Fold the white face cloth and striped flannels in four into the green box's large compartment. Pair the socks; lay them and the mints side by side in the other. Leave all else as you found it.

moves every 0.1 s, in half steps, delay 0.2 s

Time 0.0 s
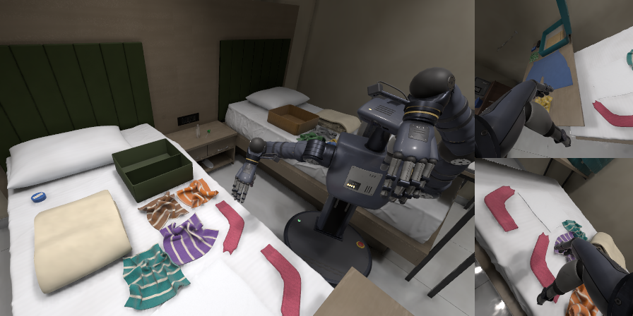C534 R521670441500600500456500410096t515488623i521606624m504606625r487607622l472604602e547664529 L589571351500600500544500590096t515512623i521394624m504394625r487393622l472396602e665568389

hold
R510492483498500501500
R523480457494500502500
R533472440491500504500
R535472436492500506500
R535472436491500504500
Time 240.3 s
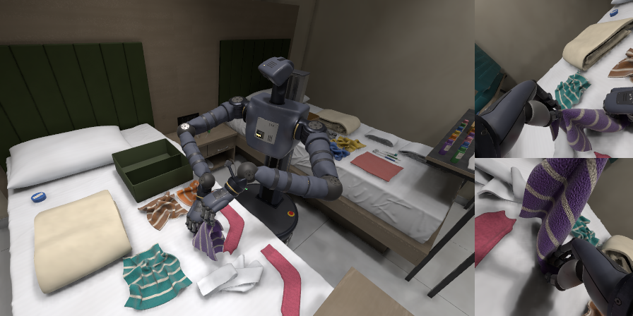C534 R471706416500600500468500405021t515529624i521564626m504565625r487565622l472567610e442633507 L483654388485598491587517546000t514463625i522450626m503452626r488453621l472451609e591626404

R498502501500500500500i500502500
Rt500505500i500495500m500494500r500494500l500494500
hold
Rt500505500i500494500m500494499r500494499l500494500
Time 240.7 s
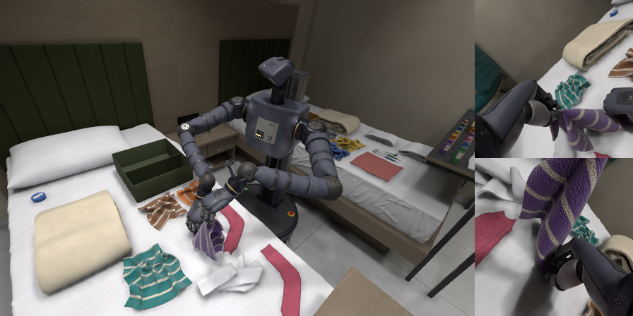C534 R471706416500600500468500405021t515529624i521565626m504565626r487565622l472567610e442633508 L483654388485598491587517546000t514463625i522450626m503452626r488453621l472451609e591626404

Rt500505500i500493499m500493499r500494499l500494500
Rt500505500i500493500r500494500l500494500
Rt500505500i500493500m500495500l501493499
Rt500506500i500494500m500495500r500495500l501493499
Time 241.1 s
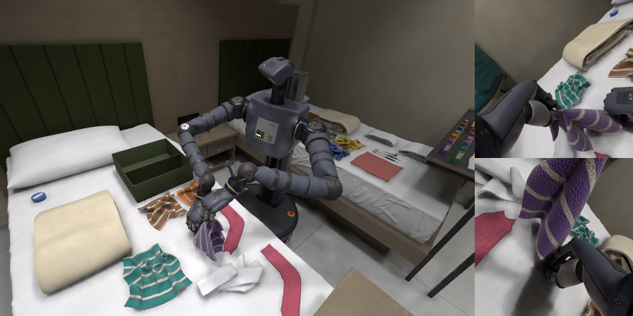C534 R471706416500600500468500405010t515534625i521560626m504558625r487558621l472560610e442633508 L483654388485598491587517546000t514463625i522450626m503452626r488453621l472451609e591626404

Rt500507500i500492499m500495500r500494500l500494500
Rt500508500i500491498m500494500r500494500l500496500
R500504500t501504499m500493499
Rt502519493i499489496m501494497
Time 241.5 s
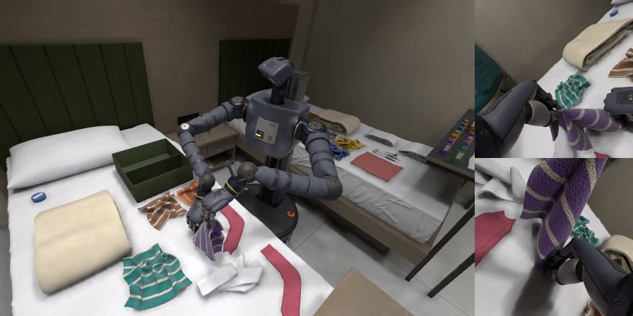C534 R471706416500600500468500405002t514537626i521554627m504553626r487551622l472551609e442633508 L483654388485598491587517546000t514463625i522450626m503452626r488453621l472451609e591626404

Rt505535484i497482492m501491494
Rt507547473i496475487m502488492
Rt507544475m501488493
Rt507534479i496479489
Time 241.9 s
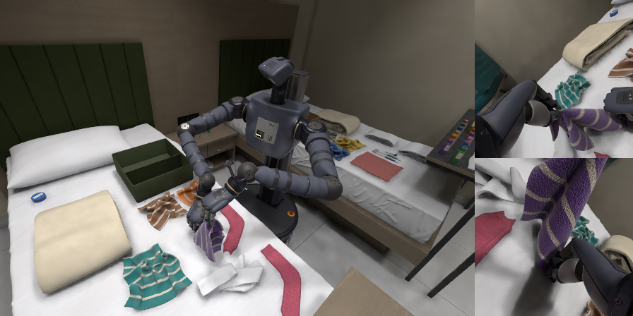C534 R471706416500600500468500405000t514538626i522550626m504550626r487547622l472549609e442633508 L483654388485598491587517546000t514463625i522450626m503452626r488453621l472451609e591626404

hold
hold
Rt506533479
hold
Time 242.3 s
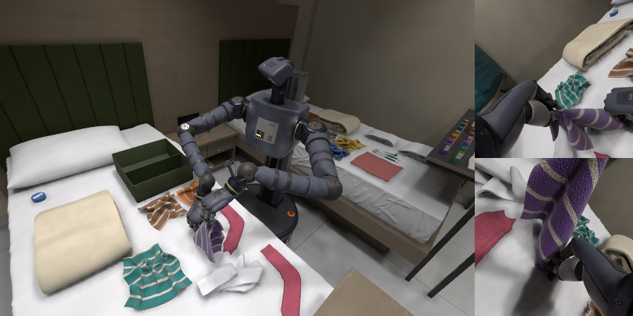C534 R471706416500600500468500405000t515550622i522547625m506548624r487547622l472549609e442633508 L483654388485598491587517546000t514463625i522450626m503452626r488453621l472451609e591626404

hold
hold
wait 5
R501494502
R500488503
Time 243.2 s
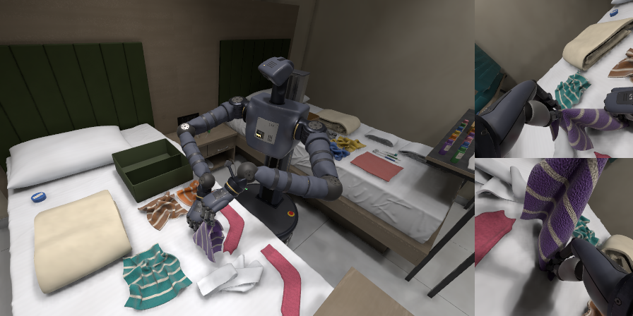C534 R471706416500600500468500405000t515550622i522547625m507548624r487547622l472549609e442633508 L483654388485598491587517546000t514463625i522450626m503452626r488453621l472451609e591626404

R497486502
R497484502
R498484504
R498486504
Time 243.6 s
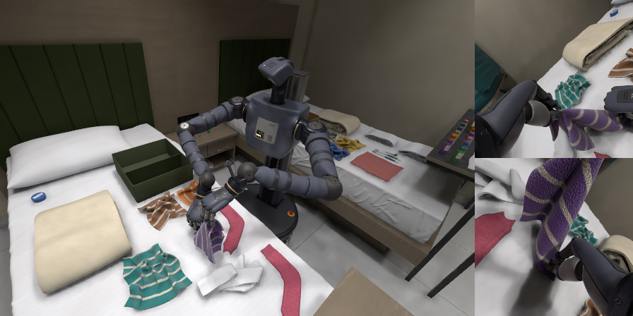C534 R471704417500600500468500405000t515550622i522547625m507549624r487547622l472549609e441632508 L483654388485598491587517546000t514463625i522450626m503452626r488453621l472451609e591626404

R498486504e496486501
R498486504t501500500i498500500m497500500r500504500l500504500
R500486503 L500498500
R499484506t500498500i499501500m498501500
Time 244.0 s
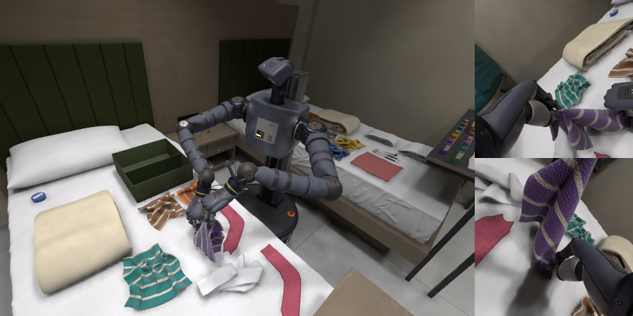C534 R471701417500600500468500405000t515550622i522547625m507549624r487547622l472549609e440630509 L483654388485598491587517546000t514463625i522450626m503452626r488453621l472451609e591626404

R492478513500502500500m499501501 L503500500502500499500
R487472519500504500500t501499499i501499500 L507500500
R485470520500504500500t501498499i501501500m499502501 L509498499
R486470522500504500500t500494501i502503501m499503502 L507500500
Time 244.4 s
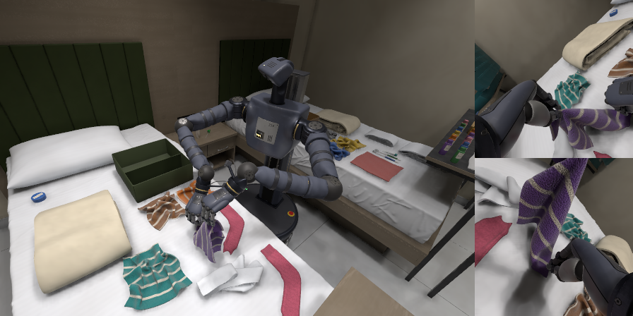C534 R470697419500600500467500405000t513549622i522548625m503549624r487551622l472553609e439627510 L483654388485599492587517546000t514463625i522450626m503452626r488453621l472451609e591626404

R485470523500504500500t499495501 L507500500500500497500
R483470522500506500500t499497500m499503502 L509500499
R485468520t499497500e488478518 L509498499502500499500
R486470522502504499500e486472522 L509500499
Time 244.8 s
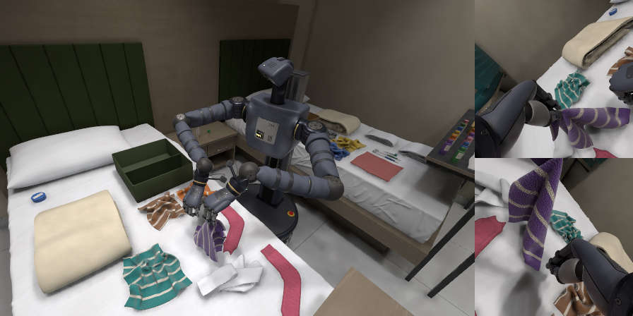C534 R466690424500600499464499407000t513548621i523549625m503548625r487551622l472553609e435624516 L485654388487599492587516546000t514463625i522450626m503452626r488453621l472451609e592626404

R485470523502506499500i501503501e488476521 L509500499502500499500
R485470523t498497500e489486522 L507500500
R485468523500504500500e491486521 L507498500
R485472520500504500500t498496500i501503501 L507498500499500498500
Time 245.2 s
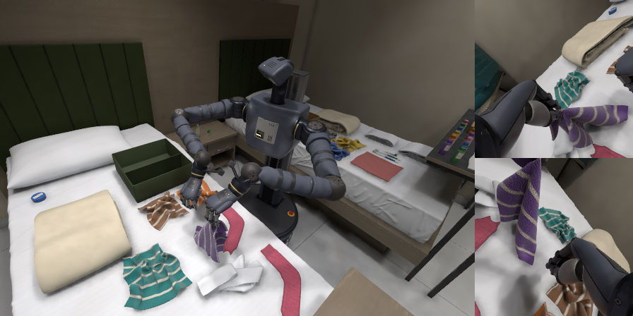C534 R463683429501600500460500408000t513548620i523549625m502549625r487551622l472553609e432619520 L487654387487599493587514547000t514463625i522450626m503452626r488453621l472451609e594626404

R492482513 L506500501
hold
R500500500t498499501i500499500
Rt500513495i498491497m500497498
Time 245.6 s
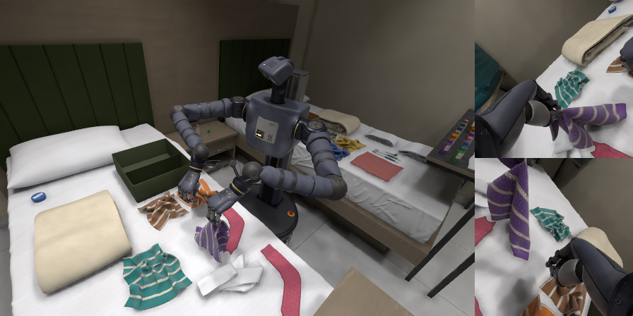C534 R460678433501600500458500409000t512545620i525552626m502551626r487551622l472553609e430617525 L488654388488599493587514547000t514463625i522450626m503452626r488453621l472451609e595625404

Rt502527486i496483492m501492496
Rt504532480i496481490m501490494
Rt503522487i500487493m502491495
Rt504515491i505493497m502490495
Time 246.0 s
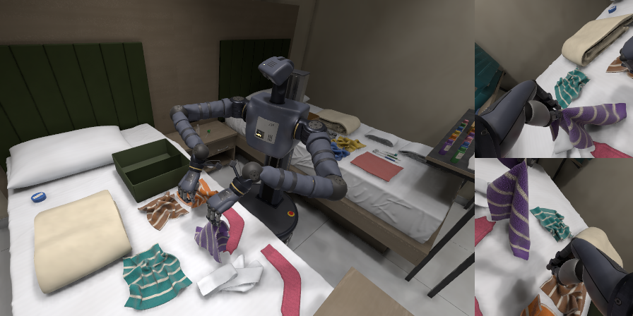C534 R460679433501600500458500409000t510550619i518546624m500554627r487551622l472553609e430616525 L488654387488599493587514547000t514463625i522450626m503452626r488453621l472451609e595625404

R504508492500498500500t503508495i505497500m502493497r500503500l500503500
R510520483500494500500t501489501i505511504m502503499r500507500l498510501
R514530478501490502500t498470505i503525506m501513500r500516500l499515501
R515532477500490500500t497467505i502525504m500516500r500519501l500513500
